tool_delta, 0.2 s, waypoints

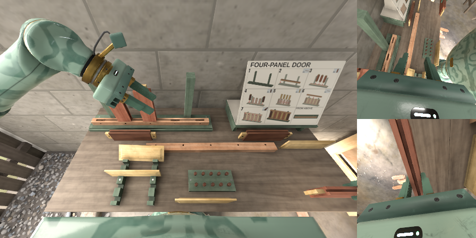R 583 467 64, -2 100 0, 0 0 100, 24. L -81 241 249, 71 71 1, 0 1 -100, 43. Base. Head 0 51. Camera 599, 0 78 62, 100 0 0

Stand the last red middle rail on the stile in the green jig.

R546516479500508500476 L500500500 B500500500 E499499
